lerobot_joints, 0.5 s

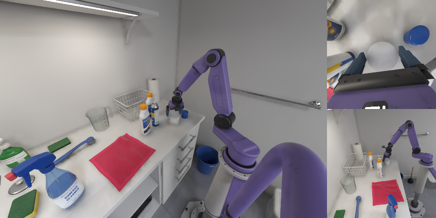R joints 30 -28 18 128 -29 21 -123, 463 -118 77, 27 -18 -94, -54 -84 0, 94. Camera 40 473 547, 57 -64 -51, -75 -67 0
{"j1.pos": 29.9, "j2.pos": -27.5, "j3.pos": 17.6, "j4.pos": 127.6, "j5.pos": -28.9, "j6.pos": 20.7, "j7.pos": -123.5, "grip.pos": 100}

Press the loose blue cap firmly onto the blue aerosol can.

{"j1.pos": 31.7, "j2.pos": -27.8, "j3.pos": 12.2, "j4.pos": 128.3, "j5.pos": -24.5, "j6.pos": 25.3, "j7.pos": -127.0, "grip.pos": 85}
